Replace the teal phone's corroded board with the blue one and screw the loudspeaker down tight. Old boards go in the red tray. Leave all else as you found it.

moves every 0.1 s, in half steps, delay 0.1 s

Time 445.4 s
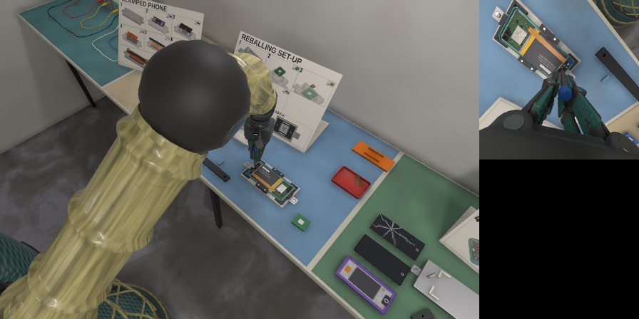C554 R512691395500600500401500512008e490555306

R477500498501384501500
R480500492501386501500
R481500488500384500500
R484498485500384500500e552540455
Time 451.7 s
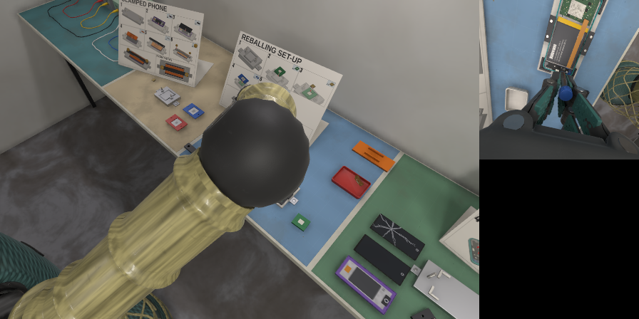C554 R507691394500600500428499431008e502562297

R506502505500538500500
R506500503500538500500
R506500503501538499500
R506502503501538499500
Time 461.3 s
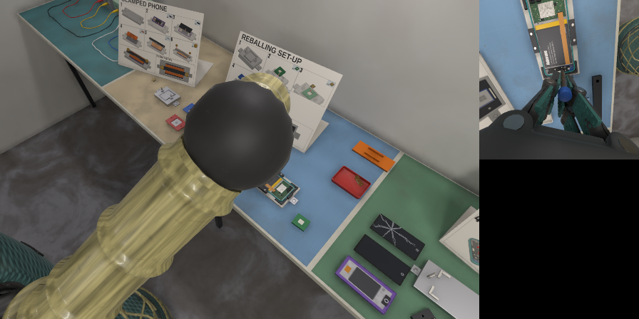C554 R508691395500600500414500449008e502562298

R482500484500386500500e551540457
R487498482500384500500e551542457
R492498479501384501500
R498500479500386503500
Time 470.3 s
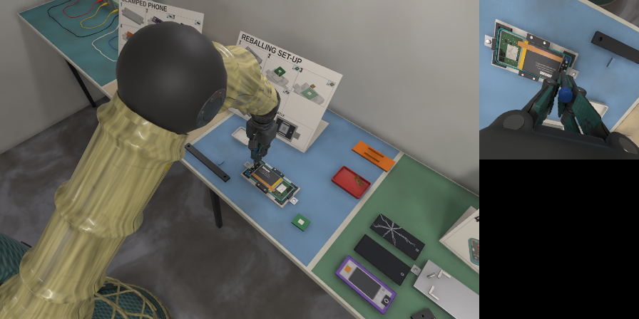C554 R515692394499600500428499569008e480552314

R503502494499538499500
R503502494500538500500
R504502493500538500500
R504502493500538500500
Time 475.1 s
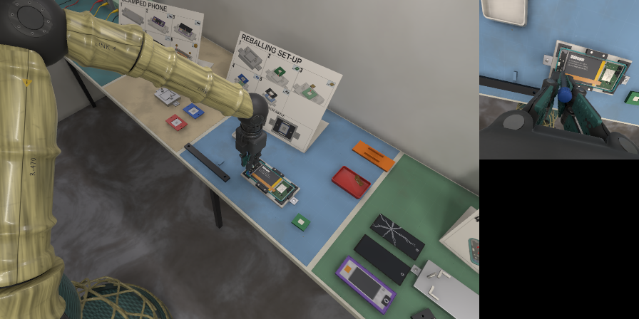C554 R507692386500600500569500427008e420558352

R507494493500450500500e543470469
R514496488501408501500e569460452
R519498491501388501500e581460444
R521500495500384500500e585466443
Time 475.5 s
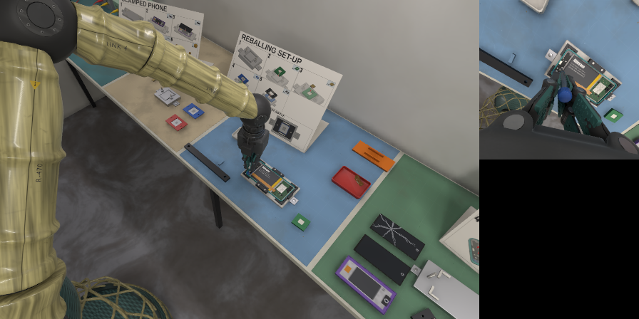C554 R509691385500600500594500466008e428553346

R520500502500384500500e587474444
R520498505500384500500e587482444
R519498509501386501500
R516500512501386501500
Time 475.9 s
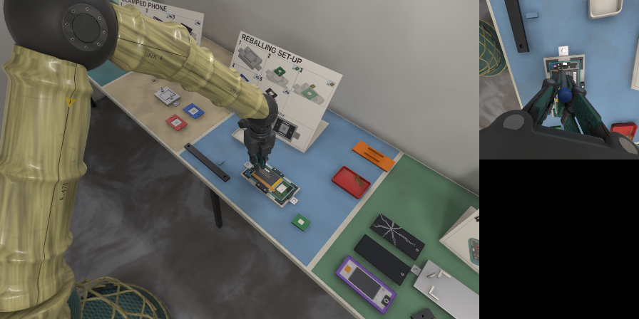C554 R513691385500600500586500551008e446547334

R513500515500384500500
R509498519500386500500
R505498521501386501500
R502498521501386501500e577512452
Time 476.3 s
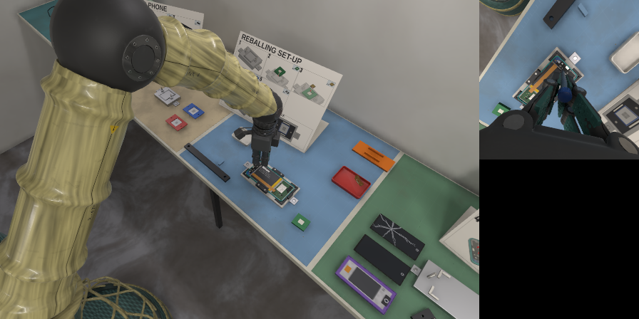C554 R516691389500600500506500600008e467548321

R495500520501386501500e573516453
R491500519501384499500e569520458
R487500518501384499500
R484498515501386501500
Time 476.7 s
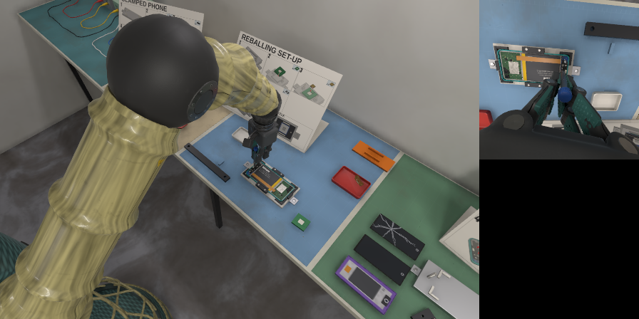C554 R515691394500600500427500569008e482552312

R482500511501386501500
R480500506500386500500
R476500502500386500500e559534459
R477500498501386501500
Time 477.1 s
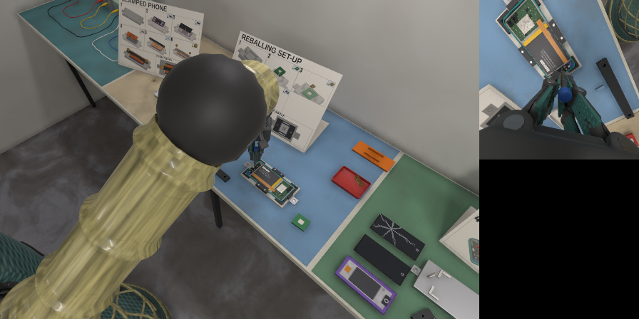C554 R510691395500600500401500489008e495558303

R480500492501384501500
R481500488500384500500
R482500487500384500500e553540457
R487498482500386500500e553544454
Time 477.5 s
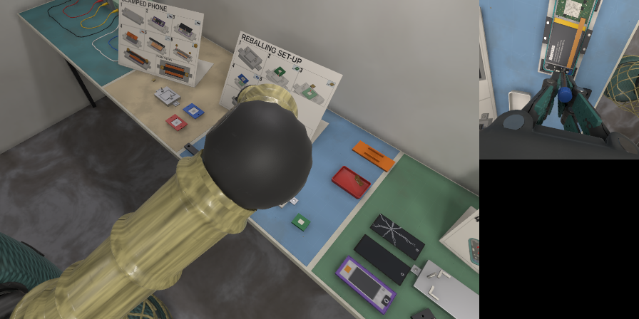C554 R506691393500600500445500417008e507566294

R492500479501386501500e550544454
R498500479501384501500e546544456
R501500479500388500500e541542459
R502500480500390500500e538544462
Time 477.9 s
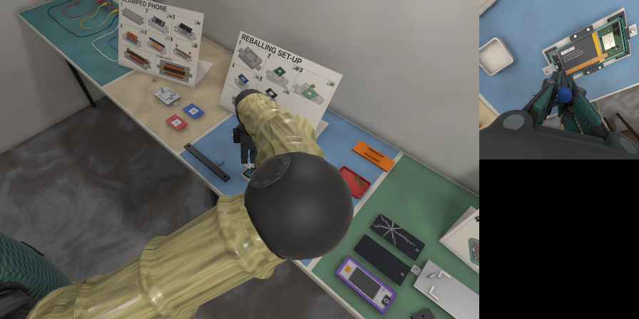C554 R506691388500600500527500404008e517575284

R508500483500392500500e534542466
R514500485500394500500e531542469
R514500488500396500500e527540473
R514500491500398500500e525538476
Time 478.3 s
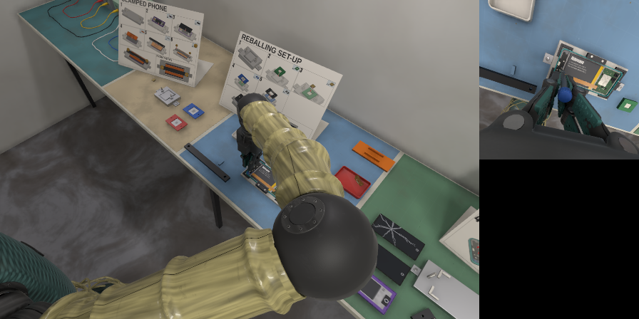C554 R508691385500600500588500453008e523584277

R513498495500420500500e525542479
R506498497500460500500e516530488
R501500499500488500500
hold
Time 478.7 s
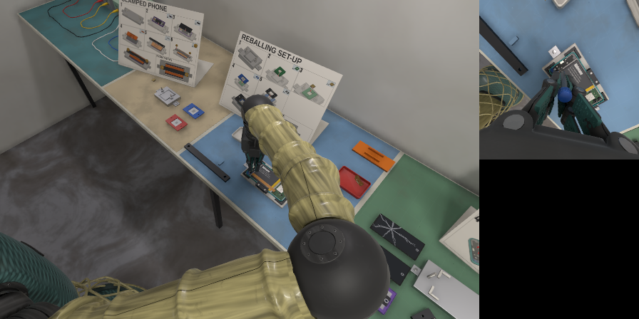C554 R510691384500600500599500488008e527589273

hold
hold
hold
R499500501
R499502501
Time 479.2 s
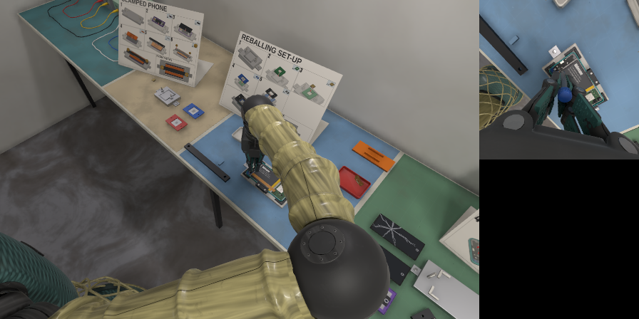C554 R510692384500600500599500488008e527589274

R499504501
R499504501
hold
hold
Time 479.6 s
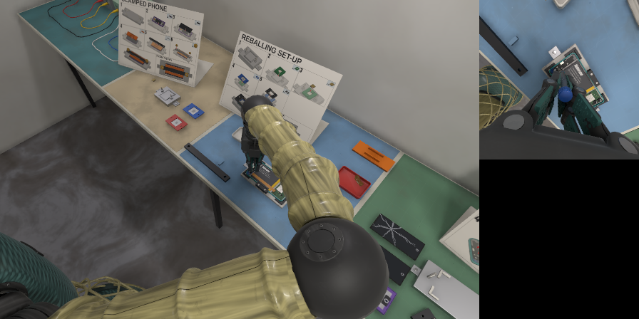C554 R510692385500600500599500488008e527590274

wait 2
R499502499500506500500
R494500500500520500500
R493502502499532501500
R493502502499536501500
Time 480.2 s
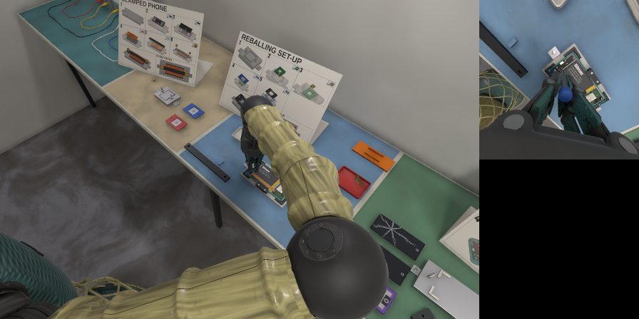C554 R510692385500600501598500478008e526588275

R493502502500538500500
R492502503500536500500
R492502503499536499500
R493500502499536499500
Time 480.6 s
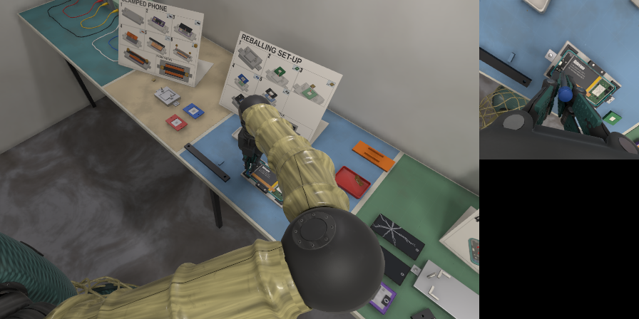C554 R508692385500600500588500453008e524585277

R493500502499536501500
R494502503499536501500
R496502504500536500500
R497500506500536500500
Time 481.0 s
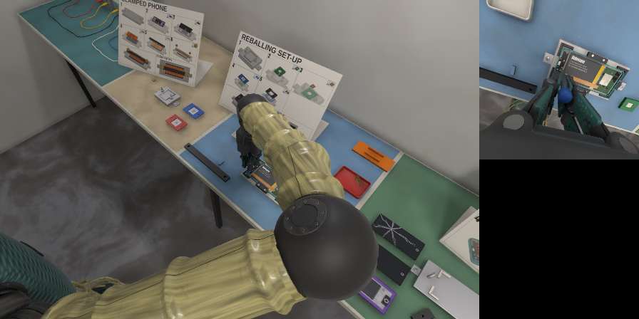C554 R507692386500600500574500433008e522582279

R497500506500536500500
R496500507500536500500
R496500507500536500500
R496502507500536500500
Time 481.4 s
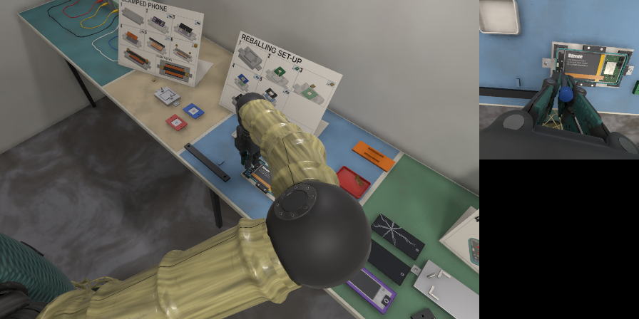C554 R506692387500600500551500414008e519578282

R496500507500536500500
R497500506500536500500
R497500506500536500500
R497502506500534500500
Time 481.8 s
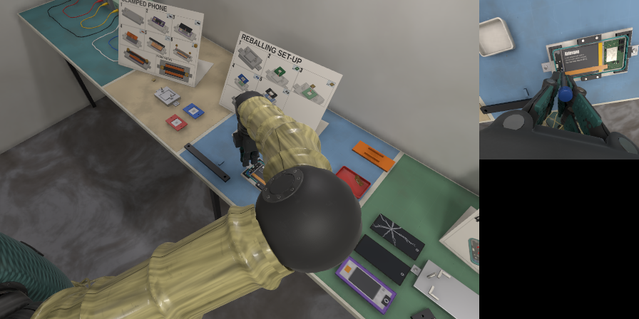C554 R506692389500600500525500403008e517575285

R499500507500534500500
R499500507500536500500
R499502507500530500500
hold
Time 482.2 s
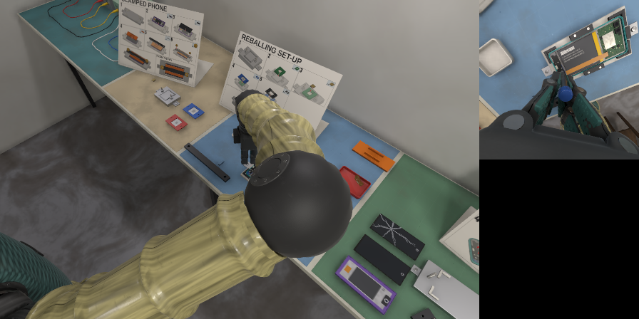C554 R506692390500600500499500400008e514572288

hold
R500502500500500500500
hold
hold
R500502500500506500500
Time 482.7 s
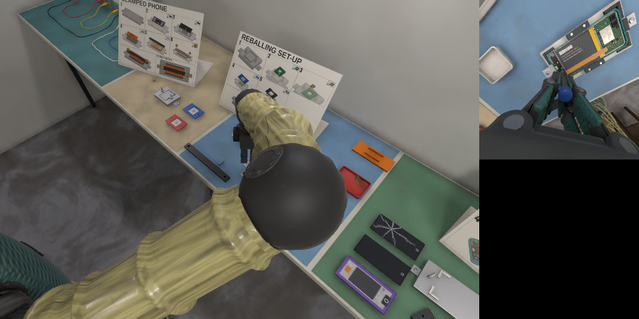C554 R506692390500600500495500400008e513572288

R500504503500522500500
R500506506500534500500
R500506508500538500500
R502506507500538500500
